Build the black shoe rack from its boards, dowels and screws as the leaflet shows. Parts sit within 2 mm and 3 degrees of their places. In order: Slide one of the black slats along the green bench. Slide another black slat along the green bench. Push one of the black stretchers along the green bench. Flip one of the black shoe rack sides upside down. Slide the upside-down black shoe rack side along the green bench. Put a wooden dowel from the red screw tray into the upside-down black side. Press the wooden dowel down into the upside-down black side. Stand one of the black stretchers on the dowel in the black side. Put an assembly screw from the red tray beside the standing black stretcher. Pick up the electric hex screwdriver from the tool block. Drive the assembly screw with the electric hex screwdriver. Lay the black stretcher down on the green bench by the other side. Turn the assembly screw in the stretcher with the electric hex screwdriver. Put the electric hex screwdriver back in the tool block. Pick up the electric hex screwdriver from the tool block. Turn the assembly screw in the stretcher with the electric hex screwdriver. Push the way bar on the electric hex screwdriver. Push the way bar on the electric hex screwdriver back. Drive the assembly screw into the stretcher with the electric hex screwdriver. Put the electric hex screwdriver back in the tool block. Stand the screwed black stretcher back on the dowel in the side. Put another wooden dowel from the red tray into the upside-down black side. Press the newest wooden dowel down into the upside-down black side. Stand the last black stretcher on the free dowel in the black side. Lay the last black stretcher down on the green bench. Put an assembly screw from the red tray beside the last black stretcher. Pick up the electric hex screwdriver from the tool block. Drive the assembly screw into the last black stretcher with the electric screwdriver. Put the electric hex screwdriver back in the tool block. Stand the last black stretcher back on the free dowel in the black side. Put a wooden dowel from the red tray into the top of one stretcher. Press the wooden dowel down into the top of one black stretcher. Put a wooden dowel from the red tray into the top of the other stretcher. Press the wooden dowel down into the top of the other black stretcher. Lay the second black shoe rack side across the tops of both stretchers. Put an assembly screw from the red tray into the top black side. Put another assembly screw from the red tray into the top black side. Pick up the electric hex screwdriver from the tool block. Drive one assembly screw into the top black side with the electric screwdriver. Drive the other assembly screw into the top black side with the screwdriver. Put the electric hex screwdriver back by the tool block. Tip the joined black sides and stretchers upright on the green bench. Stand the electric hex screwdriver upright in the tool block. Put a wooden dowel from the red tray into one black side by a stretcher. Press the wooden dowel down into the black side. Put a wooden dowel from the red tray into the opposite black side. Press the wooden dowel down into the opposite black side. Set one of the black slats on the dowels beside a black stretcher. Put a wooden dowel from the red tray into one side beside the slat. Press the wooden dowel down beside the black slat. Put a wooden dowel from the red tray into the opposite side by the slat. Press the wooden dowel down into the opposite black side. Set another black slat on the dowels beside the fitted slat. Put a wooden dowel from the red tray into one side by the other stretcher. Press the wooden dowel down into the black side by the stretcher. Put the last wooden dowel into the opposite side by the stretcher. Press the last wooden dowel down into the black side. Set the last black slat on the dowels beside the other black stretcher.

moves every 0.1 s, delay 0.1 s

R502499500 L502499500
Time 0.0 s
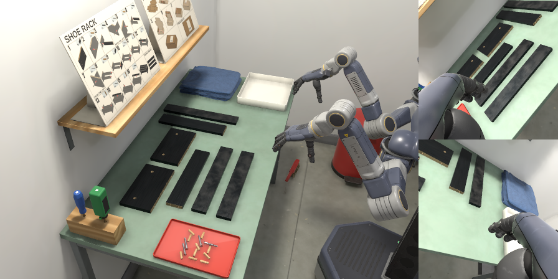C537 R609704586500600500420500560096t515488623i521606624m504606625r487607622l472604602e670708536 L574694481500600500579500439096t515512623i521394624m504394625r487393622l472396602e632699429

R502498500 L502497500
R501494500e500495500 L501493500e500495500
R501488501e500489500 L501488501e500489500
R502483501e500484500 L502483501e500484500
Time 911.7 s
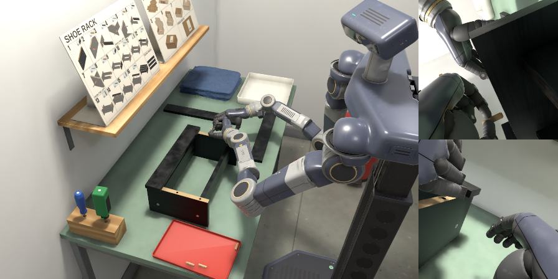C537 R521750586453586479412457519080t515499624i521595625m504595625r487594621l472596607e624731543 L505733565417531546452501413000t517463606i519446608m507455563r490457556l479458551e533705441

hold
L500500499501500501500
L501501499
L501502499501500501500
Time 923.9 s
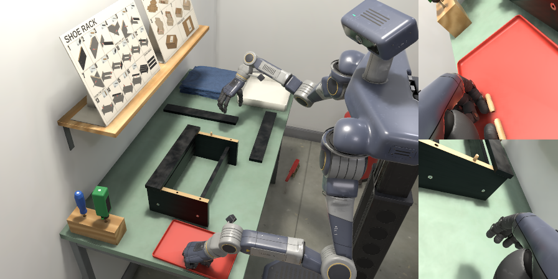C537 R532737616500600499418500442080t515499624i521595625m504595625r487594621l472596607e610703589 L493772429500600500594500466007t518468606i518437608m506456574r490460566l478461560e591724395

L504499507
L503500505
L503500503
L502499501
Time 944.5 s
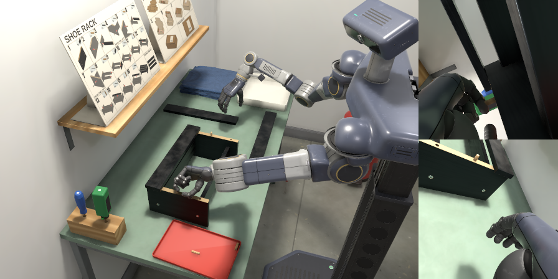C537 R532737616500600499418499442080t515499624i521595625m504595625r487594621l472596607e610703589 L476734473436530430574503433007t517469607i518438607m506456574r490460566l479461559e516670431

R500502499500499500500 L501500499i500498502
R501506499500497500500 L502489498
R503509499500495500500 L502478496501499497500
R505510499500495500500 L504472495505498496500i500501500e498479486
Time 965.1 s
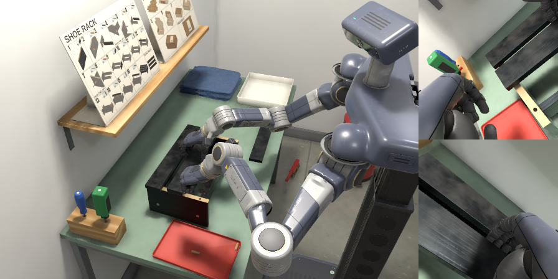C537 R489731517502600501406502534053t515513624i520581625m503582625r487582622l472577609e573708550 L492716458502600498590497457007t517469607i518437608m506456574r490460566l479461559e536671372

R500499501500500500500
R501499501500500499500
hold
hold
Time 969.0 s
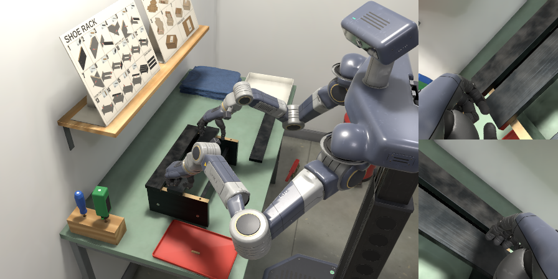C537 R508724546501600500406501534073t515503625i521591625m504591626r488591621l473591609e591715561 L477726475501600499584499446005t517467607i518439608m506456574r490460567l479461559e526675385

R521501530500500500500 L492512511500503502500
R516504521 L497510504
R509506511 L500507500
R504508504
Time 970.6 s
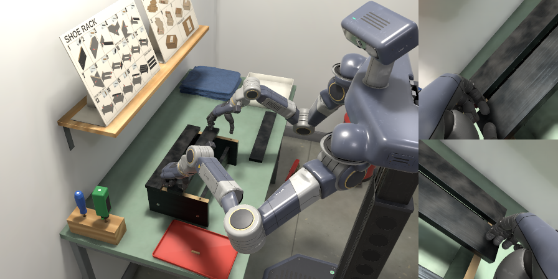C537 R516727558501600499406501534073t515503625i521591625m504591626r488591621l473591609e604720561 L474732480500600499582500443005t517467607i518439608m506456574r490460566l479461559e524678391

R501500500
R501503500 L501502500
R501506500 L501505500
R501507500 L501507500
R502507499 L502507500
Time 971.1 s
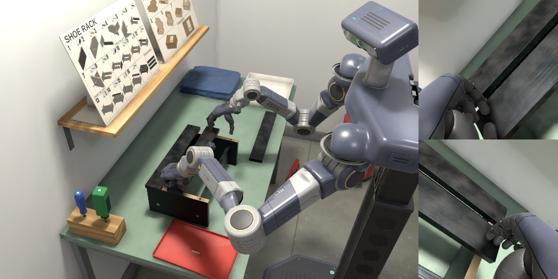C537 R516728559500600499406501534072t515503625i521591625m504591625r488591621l473591609e604721560 L474733480499600500582500443004t517467607i518439608m506456574r490460566l479461559e524678391

R502509500 L502510499500500499500
R501511500 L501511500
R501512500m500499501 L501513500t501501501
R501514500 L502514500
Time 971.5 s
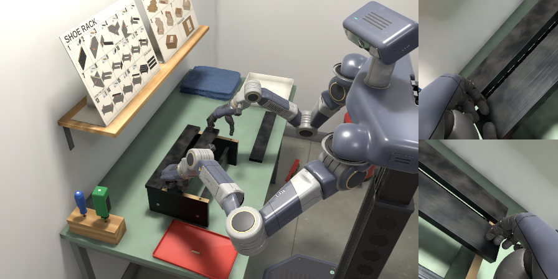C537 R516729559499600500406499534073t515503625i521591625m504591625r488591621l473591609e606722559 L474734480499600501582501443004t517467606i518439607m506456574r490460566l479461559e524680391

R500516500m500498501 L502516500i499499502
R501517500 L501518500t501497500i500502500
R501519500 L501519500t501493498i501506498m500500497r500500497l500499498
R500521500m500498502 L501521500t502489496i502510496l501500497
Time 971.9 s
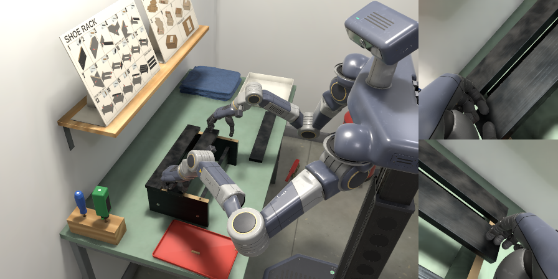C537 R516730559496600501406496534073t515503625i521591625m504591624r488591621l473591609e607723558 L474735480498600502582502443004t517466605i518439606m506456574r490460566l479461559e525681391

R500522500i500499500 L501521500t502489496i502511497m500500497r500500497l501500497
R500523500 L501520499t502494499i501506500m500500497r500500497l501499498
R500523500m501498503 L501521500t501498501i500503502m500500497r500500497l500500498
R500523500 L501522500t500501502i499500503m500500497r500500497l500500498
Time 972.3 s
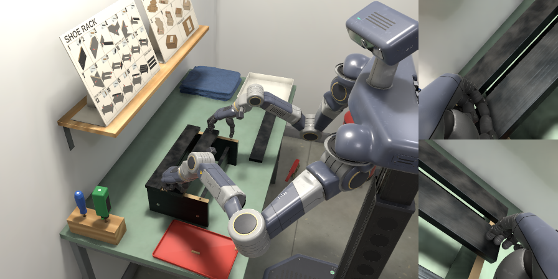C537 R516731559494600502406493534073t515503625i521590625m504591624r488591621l473591609e609724556 L474736480498600502582503443000t518458601i520446602m506456570r490460562l479461556e525682391

R500523500i500499501 Lt500503503i499498504m500500497r500500497l500500498
Lt500505504i499497505m500500497l500499498
Rm500497504 Lt500506504i499496505m500500497r500499498
Lt500506505m500500499l500499499
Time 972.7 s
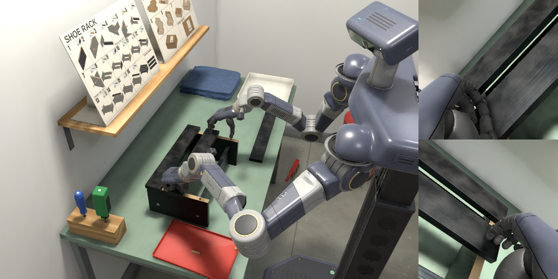C537 R516732559493600503406492534073t515503625i521591625m504591624r488591621l473591609e609724556 L474737480497600502582504442000t518458601i520446602m507456566r490460559l479460553e525682391

L501521499t500507505i498494506m500500501r500498501l500500501
R500525500 L501523499m500500503r500499502l500500502
R500526500 L501524499m500500504r500500503l500501503
R500526500 L501525499t500507505m500500504r500501503
R500526500 Lm500500503l501501502
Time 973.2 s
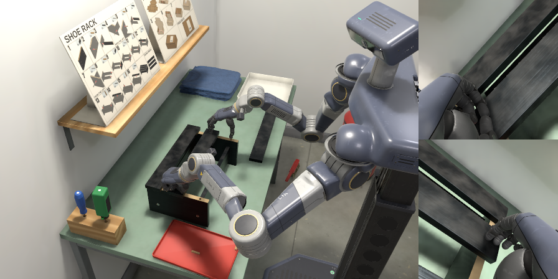C537 R516732559492600503406492534072t515503625i521590626m504591625r488591621l473591609e609725555 L474737480497600502582504442000t518459601i520446602m507456567r490459560l478460554e525683391

R500527500 L501525499m500500502r500500502l501500502
R500528500 L501526499m500500502
Lr500500502
Ri499500500 L501526499l500500501
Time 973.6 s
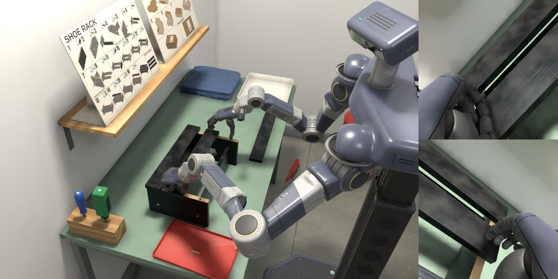C537 R516732559492600503406491534072t515503625i521590626m504591625r488591621l473591609e610725555 L474737480497600502582504442000t517459601i520446602m507456571r490459563l479460557e525683392

R499528500
Rm499497504 Lm500500501
R500529500
hold
hold
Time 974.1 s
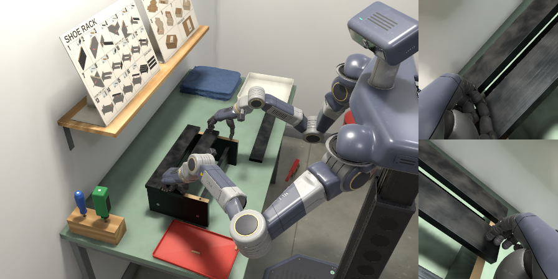C537 R516732559491600503406490534072t515503625i521590626m504591625r488591621l473591609e610725554 L474737480497600502582503442000t517459601i520446602m507456572r491459564l479460558e525683392

R499519500 L501517499t500508505
R498508501i500501500 L500506500t500508506i498493506m499500501r500500501l500500501
R496495501 L499493501t500509505i498493506m499500502
R497483500m500499503 L499480501i498492505r500500502l500500501e496486499
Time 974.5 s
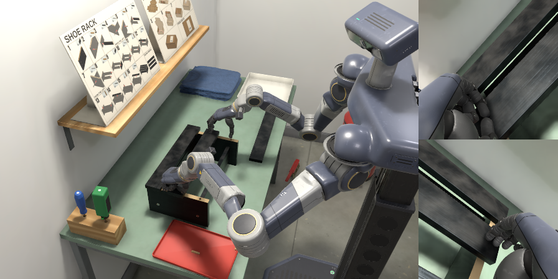C537 R515731559496600502406495534071t515503625i520590626m504588627r488591621l473591609e608724556 L474737480500600501582501442000t517463604i519444604m506456573r491459565l479460558e525682392

R499479500m501502502 L500476500m500500501l500500501e496484499
R503481499m501502498 L503480500
R504490498m500502497 L504489499
Rm500502497
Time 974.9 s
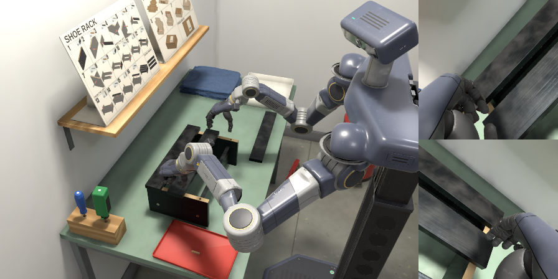C537 R515724559500600500406500534072t515503625i521591626m504589628r488591621l473591609e602719562 L473728480500600500582500443007t517468606i518437608m506456574r491459566l479460559e524677391

R500501501
hold
hold
hold
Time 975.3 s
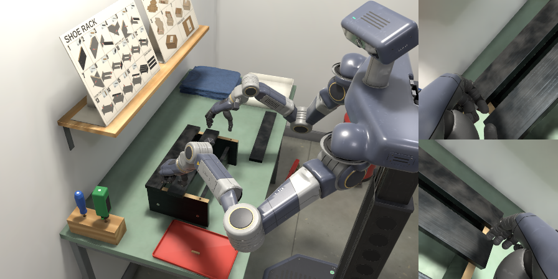C537 R514724559501600499406501534072t515503625i521591626m504591626r488591621l473591609e601719562 L473728480500600500582500443007t517468606i518437608m506456574r491459566l479460559e524677391

L502501499
R502501500
hold
hold
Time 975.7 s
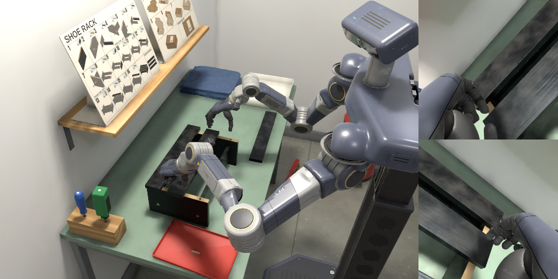C537 R515724559501600499406501534072t515503625i521591626m504591626r488591621l473591609e601719562 L473729480500600500582500443007t517468606i518437608m506456574r491459566l479460559e524677391

hold
B496499500
B484495500
B469491500
B457487500
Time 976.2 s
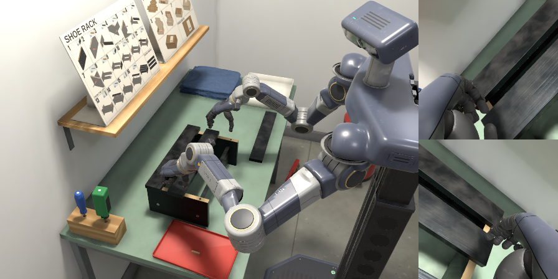C537 R516725559501600499406501534072t515503625i521591626m504591626r488591621l473591609e604719562 L475730480501600500582499443007t517468606i518437608m506456574r491459566l479460559e527677391

B453486501
B458487501
B469491500
B485496500
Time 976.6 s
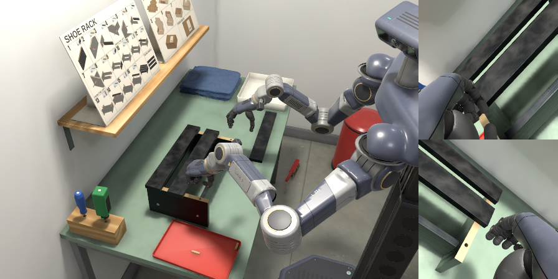C537 R539723557500600499406500534072t515503625i521591626m504591626r488591621l473591609e624719561 L498727478499600500582501443007t517468606i518437608m506456574r491459566l479460559e547677389

hold
hold
hold
hold
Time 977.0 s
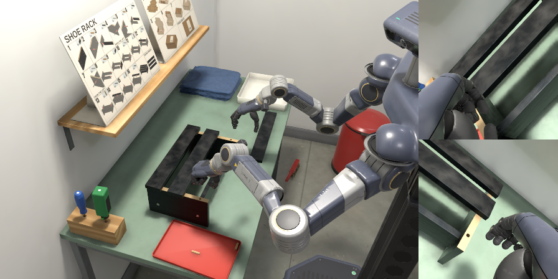C537 R540725558501600499406501534072t515503625i521591626m504591626r488591621l473591609e628719561 L499729479500600500582500443007t517468606i518437608m506456574r491459566l479460559e550677390

hold
hold
hold
hold
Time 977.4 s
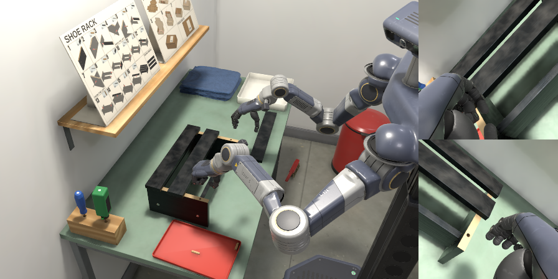C537 R542724557500600499406501534072t515503625i521591626m504591626r488591621l473591609e628719560 L500728478500600500582500443007t517468606i518437608m506456574r491459566l479460559e550677389

hold
R502501502500498502500 L501502496501496500500
R503503506499497504500 L501505491502492501500
R502506509499495505500 L500508488503487502500
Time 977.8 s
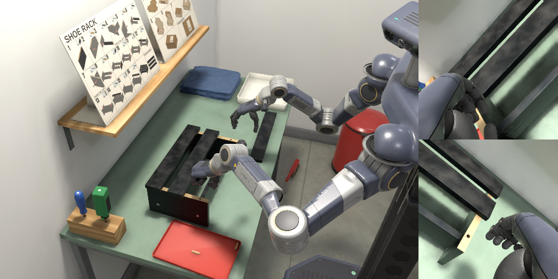C537 R541725558500600499405500533072t515503625i521591626m504591626r488591621l473591609e629719560 L499729478500600500583500445007t517468606i518437608m506456574r491459566l479460559e551678389

R502508511499493506500 L498509486504484502500
R502509513499493508500 L497509485504483501500
R502510513498493508500 L498507485504482501500e507512497
R502510513498492508500 L499505486504481501500e506511498
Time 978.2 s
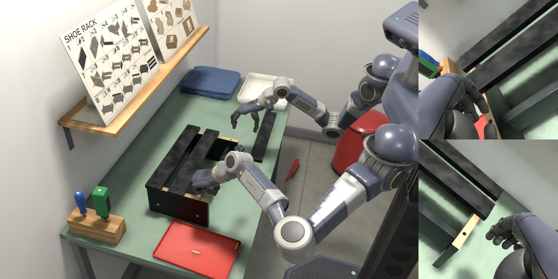C537 R541728563491600497403492524072t515503625i521591626m504591626r488591621l473591609e636723557 L498733472497600506593504465007t517468606i518437608m506456574r491459566l479460559e555684386

R502510513499492508500 L499503487504482502500e507512499
R502510513499493507500 L499503486504482502500e507512500
R502510513498493507500 L499504486504482501500
R501510513498492508500 L499504487504482501500
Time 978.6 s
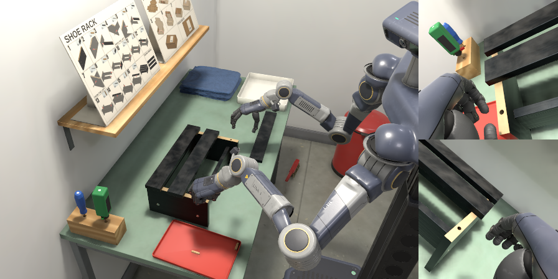C537 R541732568480598493403481513072t515503625i521591626m504591626r488591621l473591609e642726553 L497735466493599511599508493007t517468606i518437608m506456574r491459566l479460559e558689385

R501509513499492508500 L498503487504482502500
R502509513499493507500 L499503486504482502500
R502510514498493507500 L499503486504481501500e503509504
R502510513498493508500 L499504487504481501500e502507505
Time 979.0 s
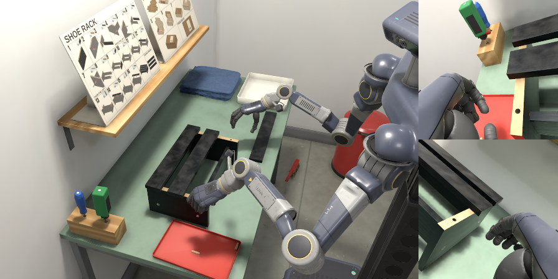C537 R541737574470595488404470502072t515503625i521591626m504591626r488591621l473591609e645726552 L496737461487598515597510521007t517468606i518437608m506456574r491459566l479460559e561695386

R502510513498493508500 L499504487504482501500
R502510513499492507500 L499503487504482501500
R501509513499492507500 L499503487504482501500
R501508512499493507500 L499504487504482502500
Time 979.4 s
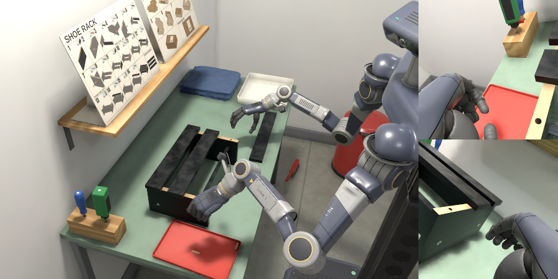C537 R541741579462590481409460492072t515503625i521591626m504591626r488591621l473591609e646726553 L495738455481597517587508548007t517468606i518437608m506456574r491459566l479460559e563699388

R501508510499495506500 L499504487504482502500e500507507
R501505507499496504500 L499504486504482501500e499505507
R501502504499497503500 L498503486504482501500e500505508
R501501502 L499506486504482501500e501507509
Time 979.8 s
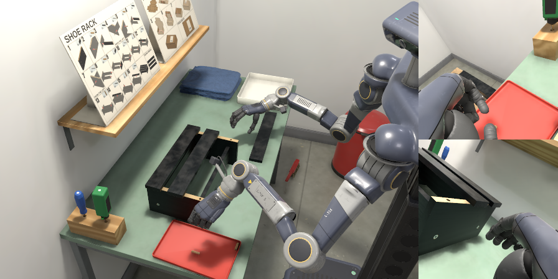C537 R541744584456586476414452485072t515503625i521591626m504591626r488591621l473591609e645725556 L494740449474595517571506570007t517468606i518437608m506456574r491459566l479460559e564703391

L499512487504482501500e502509509
L498526486503483502500e506512510
L499539486503484501500e509514510
L499542488503488501500e509513509
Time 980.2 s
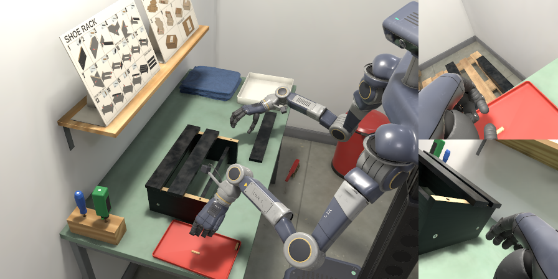C537 R541745585455586475415450484072t515503625i521591626m504591626r488591621l473591609e644724556 L492747443468594515549503587007t517468606i518437608m506456574r491459566l479460559e566707394

L499539491502492501500e508511508
L500529494501495501500e505507506
L501519496501497500500
L501508498
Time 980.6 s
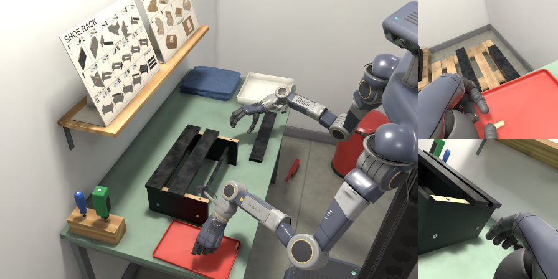C537 R541745584455586475415450484072t515503625i521591626m504591626r488591621l473591609e644724556 L492763439465593513536500593007t517468606i518437608m506456574r491459566l479460559e569712398

L501502499
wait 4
R501499499
L500498499
R501499499
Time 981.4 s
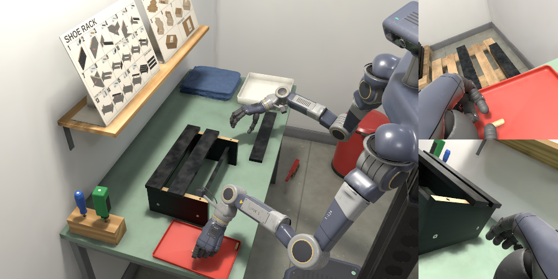C537 R541745584455586475415450484072t515503625i521591626m504591626r488591621l473591609e644724556 L492766439465593513535500594007t517468606i518437608m506456574r491459566l479460559e570712398

hold
hold
L501502500
L502506500
L502510500500499501500
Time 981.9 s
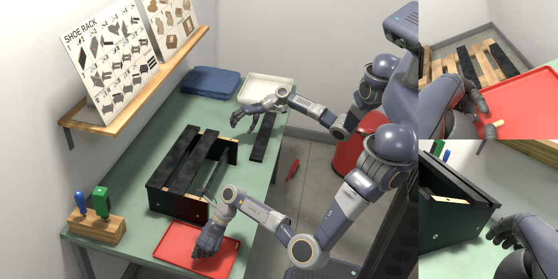C537 R541745584455586475415451484072t515503625i521591626m504591626r488591621l473591609e644724556 L491766438465593513535500594007t517468606i518437608m506456574r491459566l479460559e570712398

L501512500
L501511499
L501509499
L501506499
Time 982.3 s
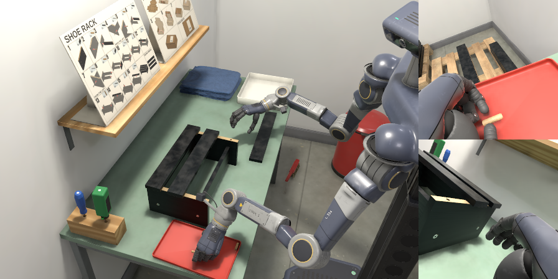C537 R541745584455586475415451484072t515503625i521591626m504591626r488591621l473591609e644724556 L492771438465593513534500594007t517468606i518437608m506456574r491459566l479460559e571714399

L501503500
hold
hold
Lt500495500i501505500
hold
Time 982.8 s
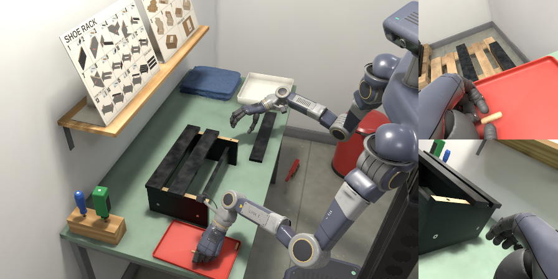C537 R541745584455586475415450484072t515503625i521591626m504591626r488591621l473591609e644724556 L492772438464592513534500594007t517468606i518437608m506456574r491459566l479460559e571714400

hold
Li500505500
Li500505500
hold
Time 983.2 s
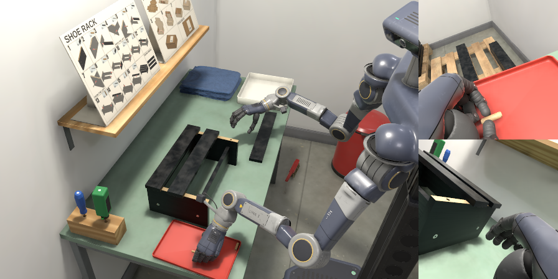C537 R541745584455586475415450484072t515503625i521591626m504591626r488591621l473591609e644724556 L492772439464593513534500594000t518463606i519443608m506457574r491459566l479460559e571714400

Lt500502500i500500499
Lt500500499i500502499m500500499r500500499l500500499
Lt501497498i501504498m500500497r500500497l500500497
Lt500496498l501500497
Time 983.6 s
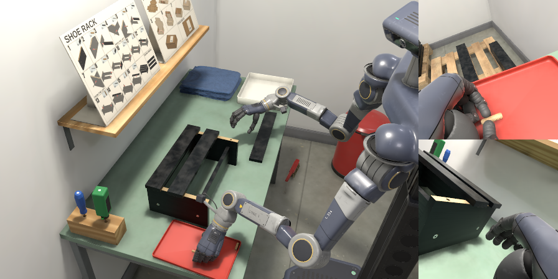C537 R541745584455586475415451484072t515503625i521591626m504591626r488591621l473591609e644724556 L492772438464593513534500594000t518464605i519445607m506457573r491459566l479460559e571714400

Lm500500497r499500497
Lt500495499i500504499m500500497r499500497l501499498
Lt500497499i500503499m500500497l500500498
Li500502499m500500497r500500497l500500498
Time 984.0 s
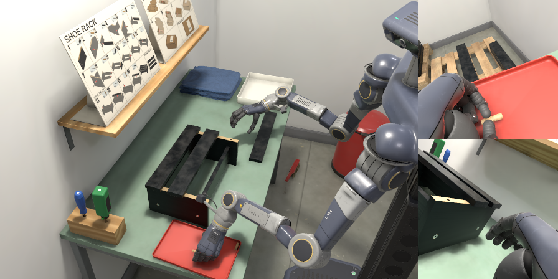C537 R541745584455586475415450484072t515503625i521591626m504591626r488591621l473591609e644724556 L492772439464593513534500594000t518464606i519446607m506456569r490459562l479460556e571714400

Lm500500497l500500498
L501499499t501496498i501503498m500500497r500499497l500499498
L501497499i501504498m500500497l500499498
L501493499r500499498l500499498
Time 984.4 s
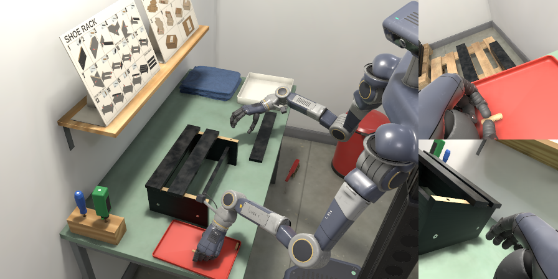C537 R541745584455586475415451484072t515503625i521591626m504591626r488591621l473591609e644724556 L492772438465593513534500594000t518463605i519446607m506456566r490459559l478459553e571714400

L501488499t500498499i500502499m500499499r500499499
L501487500t500499500i500501500m500499501r500499500l500500501
L501488500m500500502r500500501
L500492499i500502499m500500503r500500502l501501502
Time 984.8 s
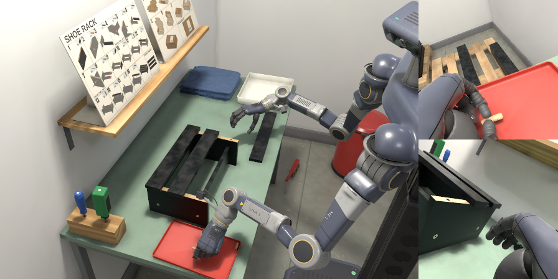C537 R541745584455586475415450484072t515503625i521591626m504591626r488591621l473591609e644724556 L492768439464593513534500594000t518464606i519445608m506456565r490458558l478459552e571714399

L500496499t500498499
hold
Lr500500501l500500501
hold
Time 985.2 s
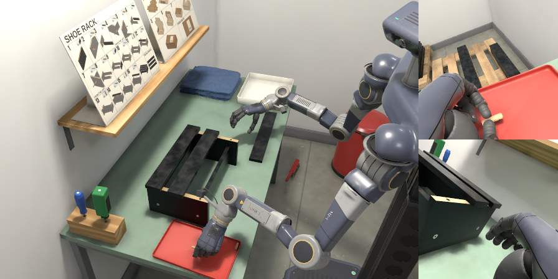C537 R541745584455586475415451484072t515503625i521591626m504591626r488591621l473591609e644724556 L492766438465593513534500594000t518464606i519446608m506456567r490458560l479460554e571713399

L501496500
L501489500
L501481502499501500500
L502473505497503501500e491492498
L504466510495505502500e488489498
